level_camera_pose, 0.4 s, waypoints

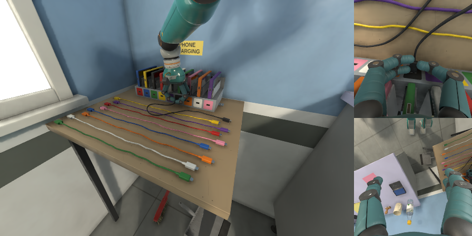R 245 -193 20, 0 100 0, -70 0 72, 126, tips 0 -75 146, 12 74 147, -12 74 147. L 1 230 516, 11 99 5, -91 8 41, 7, tips 0 16 130, 12 -6 131, -12 -12 131. Base. Head 46 31. Camera 254, 0 52 86, 100 0 0
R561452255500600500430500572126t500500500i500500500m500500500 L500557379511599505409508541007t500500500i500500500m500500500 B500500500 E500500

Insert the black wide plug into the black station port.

L500557379511599505409509541028t500507500i500483499m500490500 E499500
